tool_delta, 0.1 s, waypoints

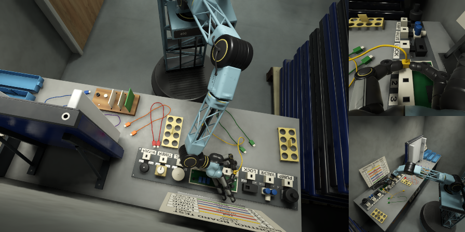R 269 1081 117, 84 50 -22, -25 0 -97, 13, tips 0 -22 157, 30 126 156, 0 15 158, -30 126 156. Base. Camera 1140, -3 93 37, 100 3 0

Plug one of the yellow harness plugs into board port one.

R502500499501500501487t500518490i500500499m500473483r500500500 B500500500
